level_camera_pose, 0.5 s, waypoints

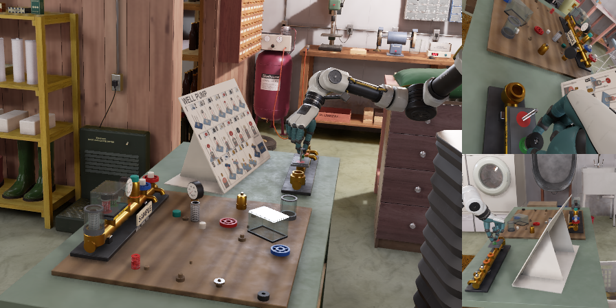R 246 493 1783, 1 100 0, -68 1 -74, 5, tips 13 33 124, 16 62 125, 7 44 68, -10 40 61, -21 40 55. Base. Camera 1482, 1 28 96, 100 -4 0
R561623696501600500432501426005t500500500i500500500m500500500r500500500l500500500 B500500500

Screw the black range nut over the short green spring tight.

R561623696501600500401501488000t508537482i507463479m500500495r500501496l500500497
